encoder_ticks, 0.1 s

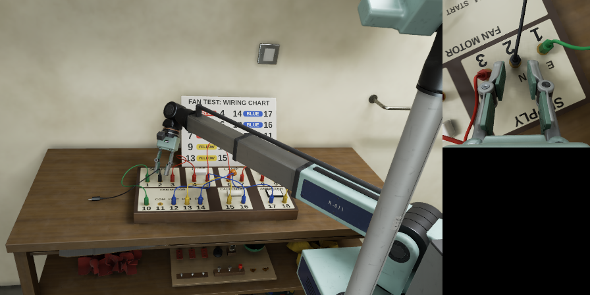R joints -35 88 223 223 31 -106 -117, 672 575 83, -52 23 -82, 41 91 0, 28. Torso joints 647. Base. Camera -560 622 884, 85 -18 -49, -16 -98 9
1649,3052,223,223,2399,846,715,28,647,0,0,2048

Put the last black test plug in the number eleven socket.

1653,3096,220,220,2366,846,761,28,647,0,0,2048
